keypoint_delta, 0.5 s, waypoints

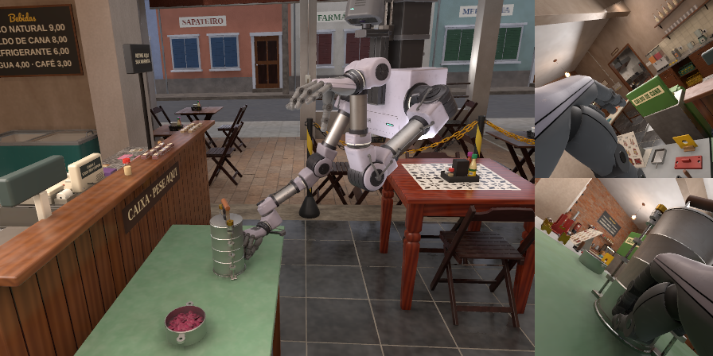R -104 788 1382, -38 74 -55, -42 -67 -61, 0, tips 15 40 123, 21 50 125, 5 46 123, -12 41 60, -27 39 55. L 101 163 987, -49 82 -28, 74 57 36, 96, tips 15 12 123, 26 -105 124, 5 -106 125, -16 -106 122, -40 -102 103. Base. Camera 1601, -1 31 95, 100 3 0

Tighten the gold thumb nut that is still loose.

R511490517505509509494490492t500487501i501515502m500520504r500500503l500499502 L499499500 B500500500
